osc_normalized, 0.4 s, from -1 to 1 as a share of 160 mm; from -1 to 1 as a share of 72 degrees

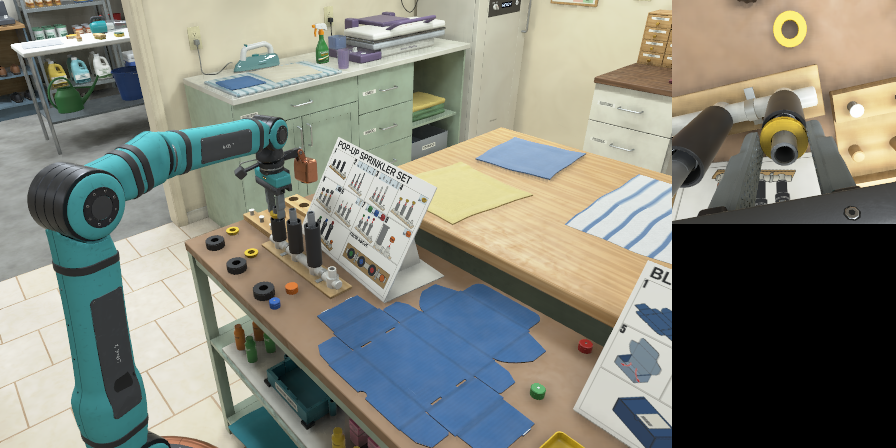R 679 17 123, 0 0 -100, 38 92 0, 37. Base. Camera -327 -784 793, 74 45 -49, 50 -87 -4

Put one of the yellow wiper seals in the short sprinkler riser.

[0.000, -0.002, -0.035, 0.000, 0.000, 0.000, 0.34, 0.000, 0.000, 0.000]
